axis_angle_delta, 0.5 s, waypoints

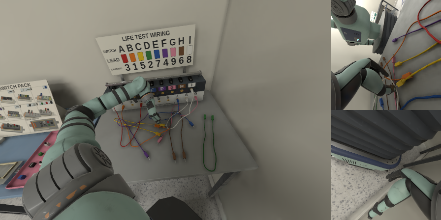R 57 -299 383, -21 -43 -88, 50 72 -47, 81, tips 13 -10 103, 18 89 104, 3 90 105. L 387 372 906, 25 -31 -92, 62 78 -9, 16, tips 13 -20 105, 13 -59 106, 5 -37 62. Base. Head 41 37. Camera 138 58 1346, 51 52 -69, 65 -76 -10

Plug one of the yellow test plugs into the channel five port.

right position: 0.0 0.0 0.0; thumb: 0.0 0.0 0.0; index: 0.0 0.0 0.0; middle: 0.0 0.0 0.0
left position: 0.0 -0.1 -0.8; rotation: -0.49 0.33 0.81 8.5; gripper: 1.6; thumb: 0.0 0.0 0.0; index: 0.0 0.0 0.0; middle: 0.0 0.0 -0.1
base: 0.0 0.0 0.0
